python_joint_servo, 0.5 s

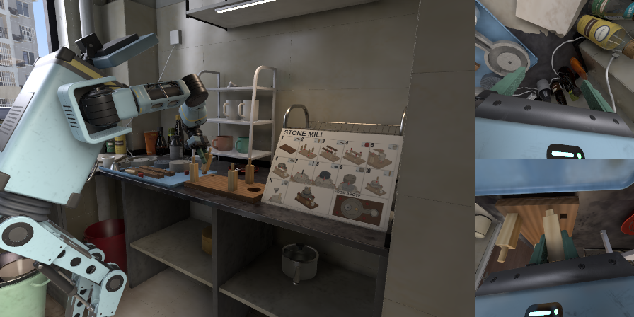R joints 134 8 -126 80 -83 92 -42, 550 -168 94, -1 -58 -81, 95 24 -18, 27. L joints 131 89 -79 110 82 -92 -20, 462 529 280, 39 14 -91, 57 74 36, 110. Torso joints 372. Base. Camera -278 -1169 363, 71 68 -19, 70 -72 1
right.servo_j([2.332, 0.136, -2.203, 1.395, -1.449, 1.614, -0.733])
right.gripper.move(0.027)
left.servo_j([2.280, 1.548, -1.373, 1.921, 1.429, -1.607, -0.352])
left.gripper.move(0.110)
torso.move(0.372)
base.move(0.000, 0.000, 0.000)

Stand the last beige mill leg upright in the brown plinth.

right.servo_j([2.346, 0.079, -2.294, 1.396, -1.548, 1.630, -0.516])
right.gripper.move(0.000)
